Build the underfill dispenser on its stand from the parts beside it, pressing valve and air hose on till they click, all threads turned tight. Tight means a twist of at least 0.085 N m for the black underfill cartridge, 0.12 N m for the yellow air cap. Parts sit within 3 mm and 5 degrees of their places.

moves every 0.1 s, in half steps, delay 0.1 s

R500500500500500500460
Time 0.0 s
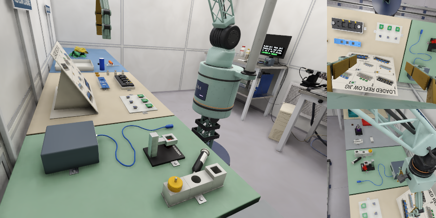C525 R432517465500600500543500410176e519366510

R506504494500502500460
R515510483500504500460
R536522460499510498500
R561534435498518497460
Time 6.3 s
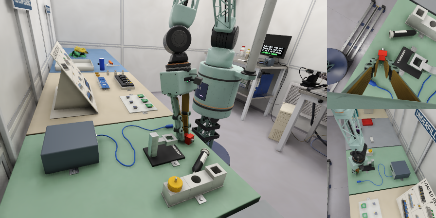C525 R527591396519597483434500425021e532398444

hold
hold
hold
hold
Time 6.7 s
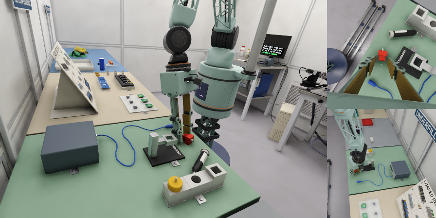C525 R527591396519597483434500425048e532398444

R500498500500500500504
R502496499502500503500
R505494497507500507500
R507494493510498512500
R507494493512498516500
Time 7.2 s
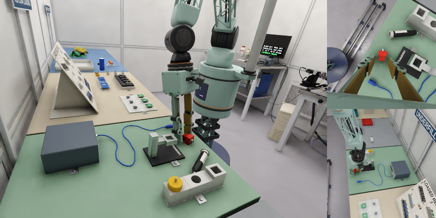C525 R527590395515598487434500425052e536397443

R507494493514500515500
R507494493515500516500
R508496495515500516500
R512496493513500518500
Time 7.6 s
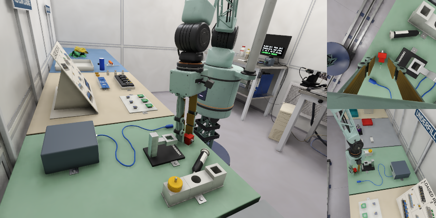C525 R529589394505600496434500425052e545396439

R511496491515500519500
R511496491518500522500
R512496490523500525500
R516496488528500532500
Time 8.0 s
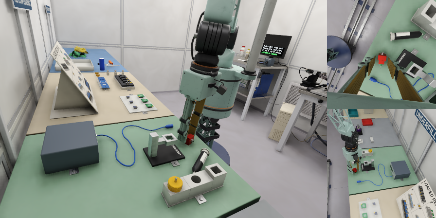C525 R531588392491599508434500425052e556397433

R518498484532500539500
R522498482539500546500
R522500479545498552500
R523500481541498550500
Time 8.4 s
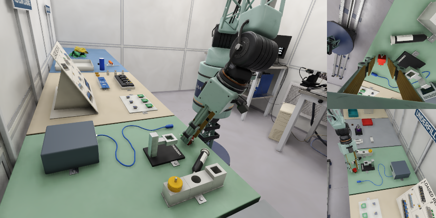C525 R535587389464588532434501425052e575410419

R519502485534498542500
R512500493523500528500
R508502497512500516500
hold
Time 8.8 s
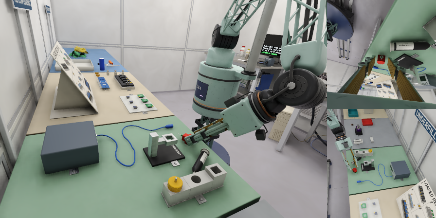C525 R538587386448572546434500425052e586425408

R501502502502498503500
hold
R501502502
hold
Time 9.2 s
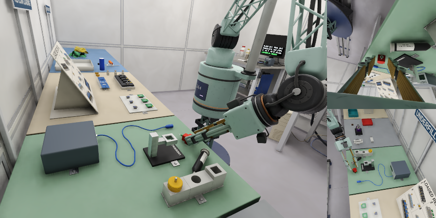C525 R538587386446571546435499424052e587426407

hold
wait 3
R499508503502502499500
R498514504
R495516503500502500500
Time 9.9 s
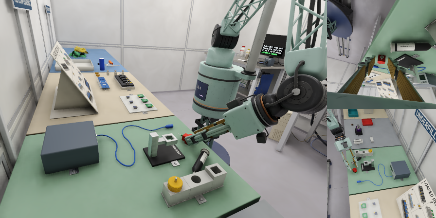C525 R538588387447571547434500425052e587427407

R497512502
hold
hold
hold
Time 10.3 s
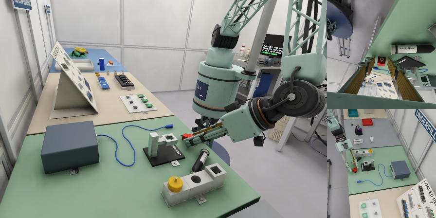C525 R537590387447571547434500425052e586428406

R500500500500500500460
R500500500500500500460
R500500500500500500460
hold
R500500500500500500460
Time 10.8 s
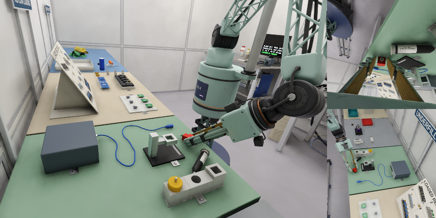C525 R537590387447571547434500425033e586428406

hold
hold
hold
hold
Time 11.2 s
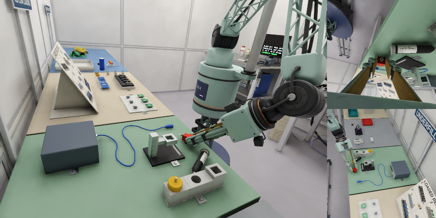C525 R537590387447571547434500425031e586428406

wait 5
R500486500502496499500
R499470498505490497500
R499456498517464489500
R496452498529438482500
R496452498539420480500
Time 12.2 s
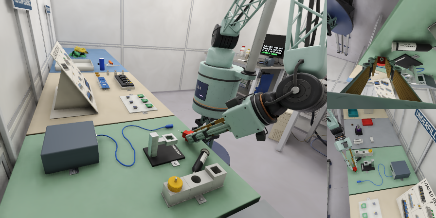C525 R537584387443570543448510415031e589421410

R495456496545416481500
R491460494550416482500
R491464494552418486500
R491466494555418486500
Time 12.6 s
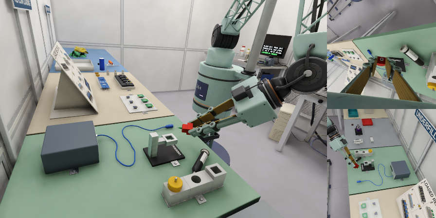C525 R535575386432568527507543410031e594411416

R490468492555418489500
R486470492557418490500
R486470492558420491500
R485472491558420494500
